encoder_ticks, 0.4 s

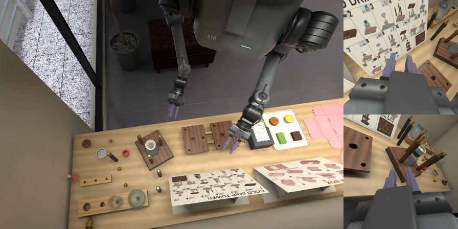R joints -44 16 -27 98 27 17 -37, 247 -173 126, 93 10 -36, 33 -67 67, 26. L joints -41 -3 -4 124 -8 -30 -10, 358 166 227, 79 -18 -59, -26 -96 -5, 26. Torso joints 616. Base. Camera 698 -2 1164, -40 -15 -90, -37 93 0
1544,2230,1737,3166,2351,2236,1626,26,1580,2014,2007,3459,1954,1706,1931,26,616,0,0,2048

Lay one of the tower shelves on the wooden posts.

1598,2222,1679,3002,2377,2432,1523,26,1580,2014,2007,3459,1953,1706,1931,26,616,0,0,2048
